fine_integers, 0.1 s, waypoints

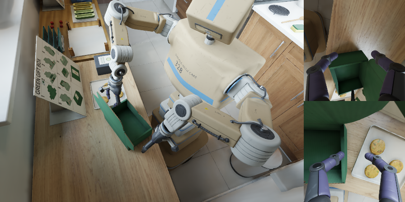R 460 -157 839, 25 -2 -97, 7 -100 3, 46, tips 0 -31 146, 0 32 147. L 426 175 879, 30 -11 -95, 95 13 28, 76, tips 0 47 146, 0 -46 147. Base. Camera 616 365 1608, -37 -44 -82, -83 56 7
45999,-15694,83946,30897,1108,3893,4623,0,-3123,14644,0,3160,14653,42566,17455,87897,18816,21194,1619,7638,0,4676,14590,0,-4622,14652,0,0,0

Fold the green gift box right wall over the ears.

45884,-16582,84746,30871,445,3542,8437,0,-5923,14544,0,4341,14719,42566,17455,87897,18817,21191,1632,7701,0,4625,14590,0,-4627,14646,37,-55,9
